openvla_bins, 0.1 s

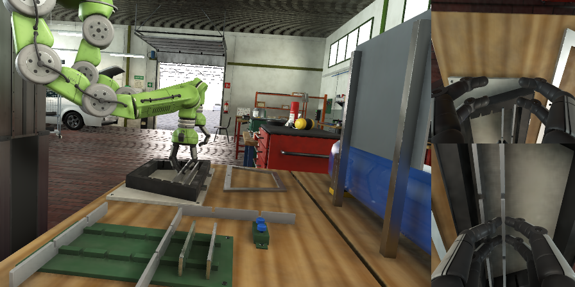R -118 92 1127, -9 99 12, -99 -10 5, 0, tips 18 -7 146, 18 9 146, -18 9 146, -18 -8 146. L -98 10 1400, -8 99 13, 99 9 -6, 46, tips 18 31 131, 18 -31 131, -18 -31 131, -18 31 131. Base. Camera 288, 8 -99 -12

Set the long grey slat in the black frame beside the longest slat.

128 129 128 128 128 128 0 128 128 128 128 128 128 128 128 128 128 128 128 128 128 128 128 128 128 92 128 128 128 128 128 128 128 128 128 128 128 128 128 128 128
